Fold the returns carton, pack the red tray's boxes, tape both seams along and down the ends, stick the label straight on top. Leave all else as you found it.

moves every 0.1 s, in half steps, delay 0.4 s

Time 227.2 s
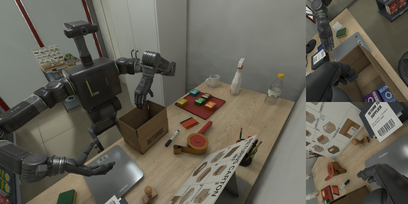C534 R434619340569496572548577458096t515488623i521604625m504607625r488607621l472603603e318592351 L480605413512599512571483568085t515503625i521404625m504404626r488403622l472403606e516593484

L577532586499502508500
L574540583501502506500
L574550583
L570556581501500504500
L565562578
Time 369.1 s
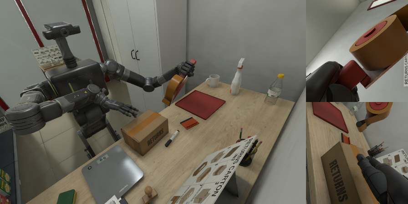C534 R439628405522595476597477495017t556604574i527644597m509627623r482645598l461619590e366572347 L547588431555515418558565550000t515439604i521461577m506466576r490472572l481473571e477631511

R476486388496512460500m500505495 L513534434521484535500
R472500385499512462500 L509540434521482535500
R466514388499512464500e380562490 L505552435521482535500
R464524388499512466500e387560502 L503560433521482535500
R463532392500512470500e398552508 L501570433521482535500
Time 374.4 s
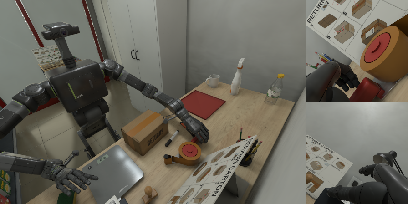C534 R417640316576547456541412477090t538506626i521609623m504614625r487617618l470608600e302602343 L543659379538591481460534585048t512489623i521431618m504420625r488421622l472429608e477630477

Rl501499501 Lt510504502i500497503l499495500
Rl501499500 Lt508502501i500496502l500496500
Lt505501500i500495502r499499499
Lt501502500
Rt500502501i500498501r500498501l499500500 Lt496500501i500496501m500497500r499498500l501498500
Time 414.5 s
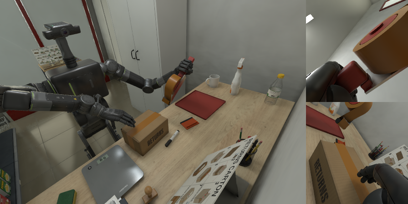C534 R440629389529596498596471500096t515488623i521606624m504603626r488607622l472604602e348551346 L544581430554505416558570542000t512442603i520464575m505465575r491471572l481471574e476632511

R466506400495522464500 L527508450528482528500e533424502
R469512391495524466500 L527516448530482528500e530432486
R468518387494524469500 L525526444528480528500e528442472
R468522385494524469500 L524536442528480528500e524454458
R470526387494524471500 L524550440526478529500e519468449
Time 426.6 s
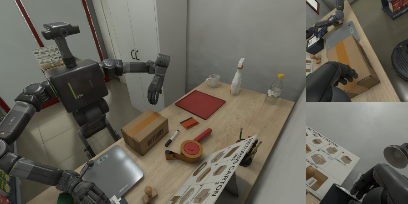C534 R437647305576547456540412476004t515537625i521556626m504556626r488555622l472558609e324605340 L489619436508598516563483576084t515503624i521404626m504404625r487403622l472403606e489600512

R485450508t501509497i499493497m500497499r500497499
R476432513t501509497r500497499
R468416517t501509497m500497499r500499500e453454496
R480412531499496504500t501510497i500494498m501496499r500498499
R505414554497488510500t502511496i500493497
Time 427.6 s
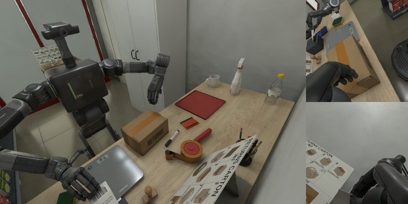C534 R435623315576551460547414480000t515541624i521552625m505553625r487547621l473549610e313592338 L489619436508598516563483576084t515503624i521404626m504404625r487403622l472403606e489600512

R538450596509462507500
R536456596510460503500
R533464594510460501500
R531472595510460499500
R531478593512460496500
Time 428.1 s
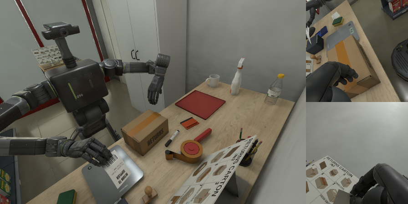C534 R445609338579559484559419491000t515542624i521552626m504553625r487547621l473549610e317582337 L489619436508598516563483576084t515503624i521404626m504404625r487403622l472403606e490601512

R529484591511460494500
R526492587511460492500
R524498584509460493500
R521504582509460491500e556652543
R519508578509462489500
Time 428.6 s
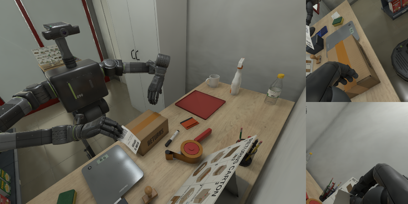C534 R453603362580559515559419503000t515542624i521552626m504553625r487547621l473549610e325590337 L490619436508598516563483576084t515503624i521404626m504404625r487403622l472403606e490601512

R515516577508462487500
R510522575506462483500m500494497r501499500
R508530574503462481500
R502540572499462480500
R497552567497464480500
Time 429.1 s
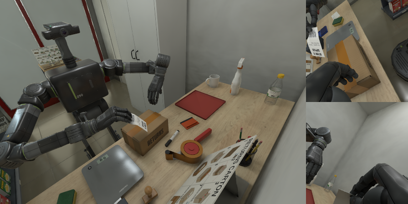C534 R458604380575552541551415514000t515542624i521552626m504553625r487547621l473549610e338621346 L490619436508598516563483576084t515503624i521404626m504404625r487403622l472403606e490600512

R493546551496472482500
R494526527
hold
hold
hold
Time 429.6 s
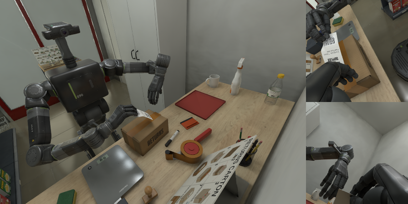C534 R459614398566541563532409527000t515542624i521552626m504552624r488546621l473549610e349638361 L490619436508598516563483576084t515503624i521404626m504404625r487403622l472403606e490600512

hold
hold
R496500499
R496500499500498500500
hold
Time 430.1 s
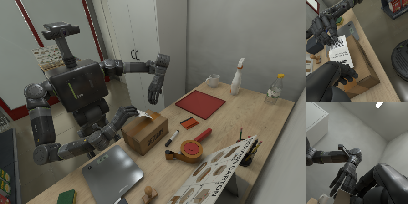C534 R459616400564540565528408529000t515542624i521552626m504552624r488546621l473549610e349639362 L490619436508598516563483576084t515503624i521404626m504404625r487403622l472403606e490600512

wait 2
R498498498503490504500 L491500495
R500500498507480507500i499492497m501493496 L487504492
R501500496509472509500 L484506486
R501502496509470509500 L484506486
R501500496510470511500 L484506486
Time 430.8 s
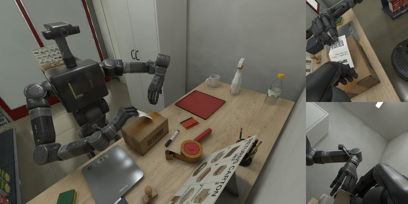C534 R459616400562540567528409529000t515542624i521552626m504552624r488546621l473549610e350639362 L489619436508598516563483576084t515503624i521404626m504404625r487403622l472403606e490600512

R499504496510474511500 L484506488
R498514498505482507500 L484506488
R495528497499492506500 L482504488
R491534493495498505500 L482504488
R486538488493500505500 L482506486500498500500
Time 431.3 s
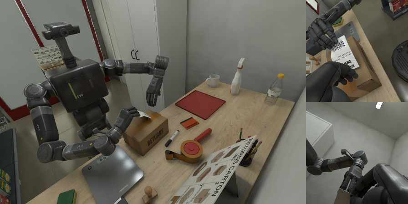C534 R459617399544539581529409528000t515542624i521553626m505552624r488546621l473549610e360634362 L487621433508598516563483576084t515503624i521404626m504404625r487403622l472403606e490602510

R484540486495500505500 L477516479
R486540488495500505500 L470524474
R489528493 L470530474
R494512497 L477528479
L486526488
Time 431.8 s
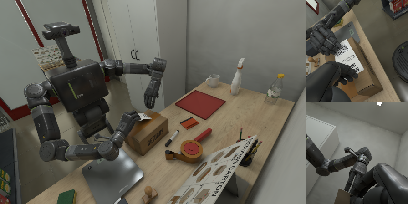C534 R457625397537543583532411532000t515542624i521553626m505552624r488546621l473549610e360634362 L483623429508598516562483576084t515503624i521404626m504404625r487403622l472403606e490604507

L491524493
L494520497
L496518499
L496510501
hold
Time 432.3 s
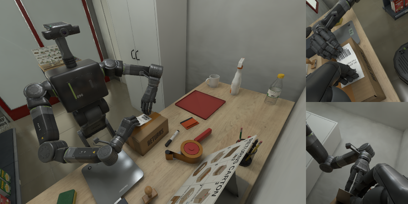C534 R456629396536544582533412533000t515542624i521553626m505552624r488546621l473549610e359635362 L478630425508598516562482576084t515503624i521404626m504404625r487403622l472403606e489607505

L498508502
hold
Lm500498501
hold
Li500500499m500497501
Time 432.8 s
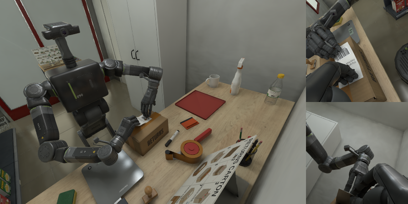C534 R456629396536544582533412533000t515542624i521552626m505552624r488546621l473549610e359634362 L478632425508599514562484577083t515503624i521404626m504405625r487403622l472403606e489608505

hold
hold
Li500499500
Lm499496502
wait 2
R498496498t501507498i500496499m500496498 L498510502m499495501
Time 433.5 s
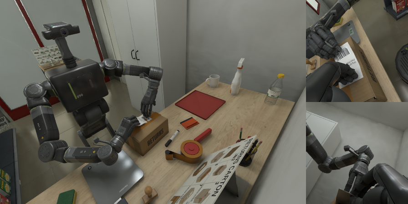C534 R456629396536544582533412533000t515542624i521552626m505552624r488546621l473549610e359634362 L478632424508599514562485577083t515503624i521404625m504405625r487403622l472403606e489608505

Rt501500500i500499500m500499500 L498512502
R498494498t500499500i500501500m500501500r500501500l500501500
Rt500499500i500502500m500502500r500502500l500502500 Lm500494501
R498494498t500498500i500503500m500503500r500503500l500503500
Rt500498500i500504500m500503500r500504500l500504500
R497494496t500491500i500510500m500509501r500511501l500510500
R495494497t500486499i500512499m500511500r500516501l500515500 Lm499494501
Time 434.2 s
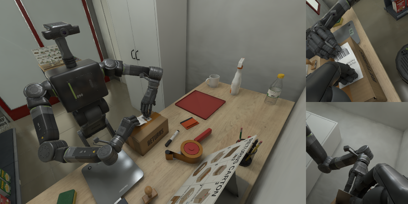C534 R456629396536544582533412533000t515540624i521553626m505553624r488546621l473550609e359634361 L478632425507599513562485577083t515503624i521404625m504405625r487403622l472403606e489608506

R493494495t501486499m499510501l500510500 Lm499493501
R493496491t501490499r499510500l500508500 L498512500
R490498487t502495499l500505500
R488498486t502498499
R488498488t502500500
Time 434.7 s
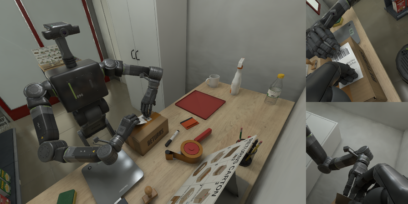C534 R456628397536544582533412533025t514525624i521566625m505565625r488563621l473565610e359634361 L478632425507599513562485577084t515503624i521404625m504404625r487403622l472403606e489608506

R490498489t502502500 Lm499499502
Rt502503500 Lm500501502
Rt502504500 Lm500502502
Rt502504500 Lm500503502
Rt502504500 Lm500504502
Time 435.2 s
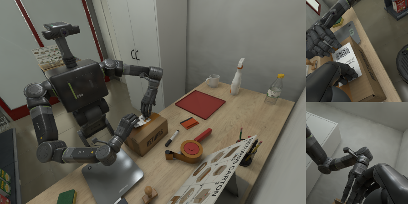C534 R455628395536544582533412533032t514520624i521567625m504567625r487567621l473569610e357634361 L478632424507599513562485577086t515503624i521404625m504399625r487403622l472403606e489608506

Rt502504500 Lm500505502
Lm500505502
Lm500506502
R495498497 L501516506
R493498493t501501501 Lm500507501
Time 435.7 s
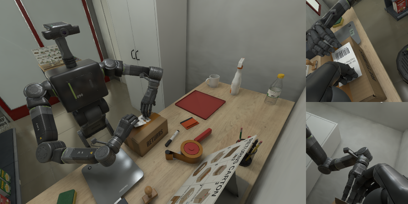C534 R454628394536544582533412533027t515525624i521567625m504567625r487567621l473569610e357634360 L478632424507599513563486577086t515503624i521404625m504400625r487403622l472403606e489608506

L501518506
Rt501501500 Lm500508501
R498498500t499500500 L501516506m500509502
Rt499499500
Rt499499500 Lm500509502
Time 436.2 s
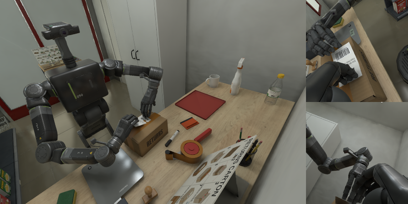C534 R453628393536544582533412533025t516527625i521567625m504567625r487567621l473569610e356634360 L478632424507599512563486577086t515503624i521404625m504401625r487403622l472403606e489608506

hold
Lm501510502
R503500504
Lm501511502
R503500504
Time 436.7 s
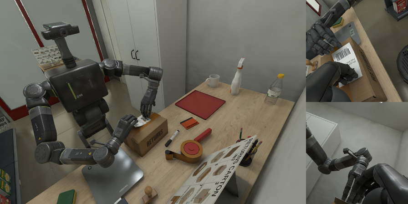C534 R453627393536544582533412533025t515527625i521567625m504567625r487567621l473569610e356634360 L477632424507599512563486577085t515503624i521404625m504402625r487403622l472403606e489608506

Lm500511502
hold
Lm500512502
R495496495 L503506510t500505500i500495501m500507503r500495500l500496498
R481494482 L503488510t500510498i500491499m500500503r500490500l500493496
R465486465 L494476497t500509499i500492499m501497503l500493496
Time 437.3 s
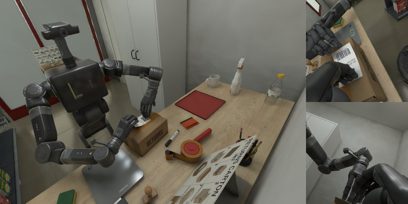C534 R454628394536544582533412533026t515527625i521567625m504567625r487567621l473569610e357634360 L477632424507599512563486577085t515503624i521404625m504402625r487403622l472403606e489608506

R448478449 L470472472m501494501
R439464438503506495500e447498479 L453480456m500492498
R436452434511516488500 L456500458
R441448440516526484500 L470518474m499496497
R446444447518532483500 L484526488
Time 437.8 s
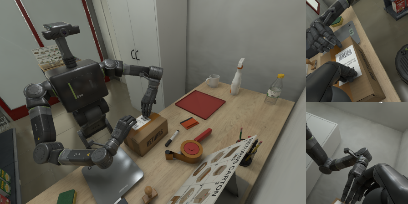C534 R450626390536545582533412533026t515527625i521567625m504567625r487567621l473569610e352633357 L478630424507599515562484577096t515512623i521396625m504401628r487394622l472396602e489607502

R451446450518536485500 L494524497m500499499
R453450452521538489500 L498516500
R457456451521538493500 Lm500498501
R459458455522536499500 Lm500497501
R462460457520536501500 L498502500m500496501
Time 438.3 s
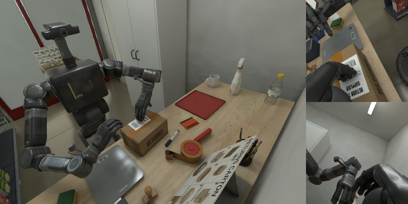C534 R437615375554533578529406519026t515527625i521567625m504567625r487568621l473569610e334636356 L470631416508598516562483576096t515512623i521394624m504395625r487393622l472395602e489610496

R464466461521536505500 L496484499
R465470463521536507500 L486472488m500495501
R467470466521536509500 L468470470
R468472470522536511500 L458486461m500501500
R470476472522534515500 L463508467
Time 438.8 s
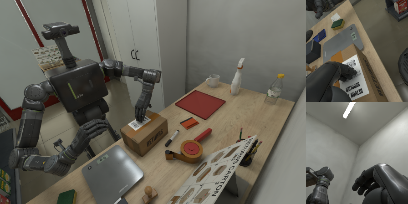C534 R428604363577519561528404495026t515527625i521567625m504567625r487568621l473569610e315639359 L470631416508599514562484577096t515512623i521394624m504396625r487393622l472395602e489610496

R472480474521532517500 L479522481
R476482475521532519500 L491528493
R479482477521532519500 L498524500
R479486479521530521500 L500516502
R481490478519528524500
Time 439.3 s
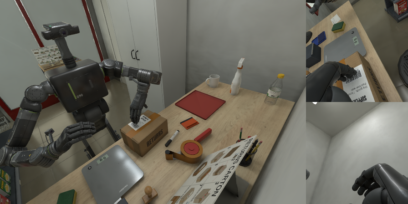C534 R421598354590519540533411469026t515527625i521567625m504567625r487568621l473569610e299634361 L463629409508598516562482576096t515513623i521394624m504393626r487393622l472395602e489610486

R485492476520528526500
R486496474520526528500 L503498504
R486498474520524529500 L505468505m500498501e507478491
R484502474519522532500 L502444500502494502500e510466484
R485506476519522534500 L499436490497480506500
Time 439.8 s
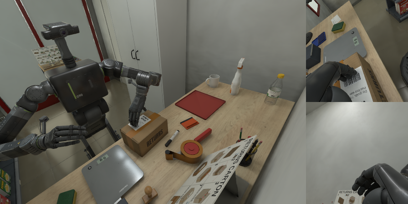C534 R416595348593530522537424446026t515527625i521567625m504567625r487568621l473569610e287616356 L462632408508599514562485577096t515513623i521394624m504395625r487393622l472395602e488612487

R485512476517518536500 L494450483494468513500
R487516476515514538500 L493464479490462516500
R488522473514508540500 L492472475490460517500
R490530471512500541500 L492480475490460517500
R492536471509492539500 L490486475490462517500
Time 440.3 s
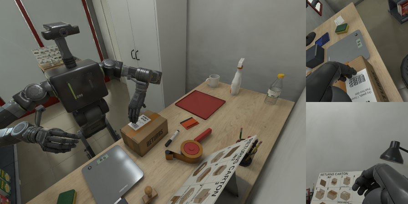C534 R412597341585552510541447426026t515527625i521567625m504567625r487568621l473569610e283597351 L462622407502599514554487583096t515513623i521394624m504393626r487393622l472395602e490607486

R492540471505486538500 L490492475488462516500
R494542475501478536500 L490496473488460516500
R494542475496472533500 L490500473488460516500
R495542477494466527500 L488504473490460516500
R495540477491464521500 L488506475488462514500
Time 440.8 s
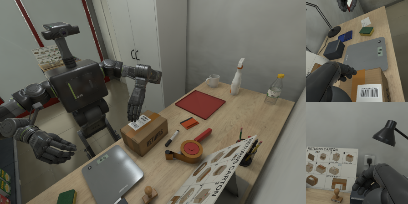C534 R409605334567573515554467422026t515527625i521567625m504567625r487568621l473569610e286592349 L460618401487599505529499596096t515513623i521394624m504393626r487393622l472395602e489609487

R497540478488462518500 L488508473488460514500
R497538480488462516500 L490508475488462514500
R498532486489466512500 L490506475488460516500
L491506477486462516500
L492502483488468512500
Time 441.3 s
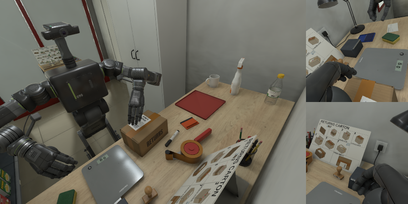C534 R407616328543587525577480440026t515527625i521567625m504567625r487568621l473569610e292593346 L457618393475596490496510599096t515513623i521394624m504393626r487393622l472395602e488613488

L495502493493482507500
hold
hold
L500498502
R500498502
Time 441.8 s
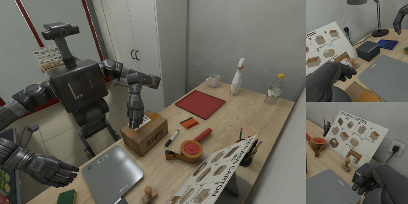C534 R406621325532591527588482456026t515527625i521567625m504567625r487568621l473569610e295595345 L455620387470591472466517592096t515513623i521394624m504393626r487393622l472395602e486619488

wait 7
B500502500
B501508500
B502517500
B503527500
B504537500
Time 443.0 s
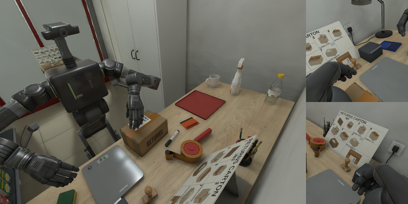C534 R406621325532591527588482455026t515527625i521567625m504567625r487568621l473569610e295595345 L454620387470591472465517592096t515513623i521394624m504393626r487393622l472395602e486619488

B505545499
B506552499
B507558499
B508564500
B508567499
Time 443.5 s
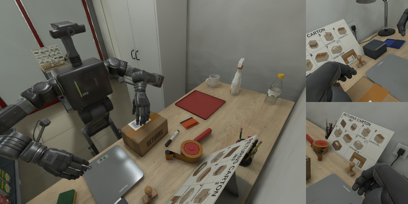C534 R418621334532591527588482455026t515527625i521567625m504567625r487568621l473569610e307595353 L466620396470591472465517592096t515513623i521394624m504393626r487393622l472395602e498619497

B508570499
B508571499
B508571500
B508570500
B508567499
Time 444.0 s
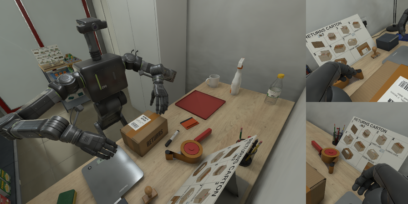C534 R444621353532591527587482455026t515527625i521567625m504567625r487568621l473569610e333595372 L493620414470591472465517592096t515513623i521394624m504393626r487393622l472395602e525619515

B507564499
B507558499
B506551500
B505543500
B504535500
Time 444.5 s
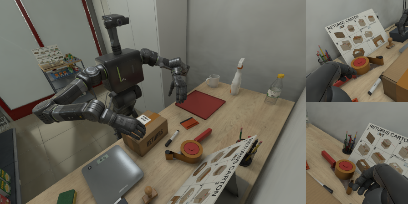C534 R473621373532591527587482455026t515527625i521567625m504567625r487568621l473569610e362595393 L522620434470591472465517592096t515513623i521394624m504393626r487393622l472395602e553619535

B503527500
B502517500
B501508500
hold
hold
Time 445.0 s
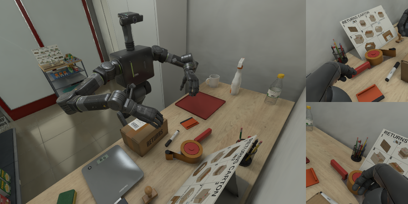C534 R491621386532591527587482455026t515527625i521567625m504567625r487568621l473569610e379595405 L540620447469591472465517592096t515513623i521394624m504393626r487393622l472395602e571619547

hold
hold
hold
hold
hold
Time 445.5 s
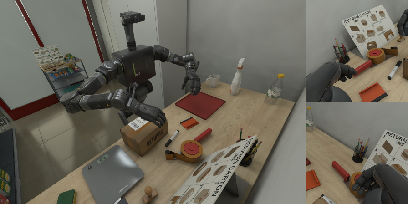C534 R491621386533591527587482455026t515527625i521567625m504567625r487568621l473569610e381595406 L540620447470591472466517592096t515513623i521394624m504393626r487393622l472395602e572619548

hold
hold
hold
hold
hold
